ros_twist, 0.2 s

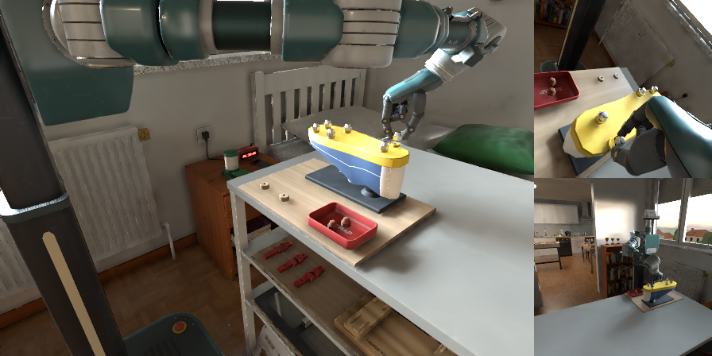R 569 -337 170, 0 0 -100, -53 85 0, 4, tips 15 34 124, 16 61 125, 7 45 63, -10 43 55, -22 42 51. Base. Camera -50 -673 397, 54 71 -45, 79 -62 -4

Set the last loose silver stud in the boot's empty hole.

twist: {linear: {x: -0.002, y: 0.001, z: -0.029}, angular: {x: 0.00, y: 0.00, z: 0.00}}
gripper: {position: 0.000}
thumb: {thumb_x: 0.000, thumb_y: 0.000, thumb_z: 0.000}
index: {index_x: 0.000, index_y: 0.000, index_z: 0.000}
middle: {middle_x: 0.000, middle_y: 0.000, middle_z: 0.000}
ring: {ring_x: 0.000, ring_y: 0.000, ring_z: 0.000}
little: {little_x: 0.000, little_y: 0.000, little_z: 0.000}
cmd_vel: {linear: {x: 0.000, y: 0.000}, angular: {z: 0.00}}
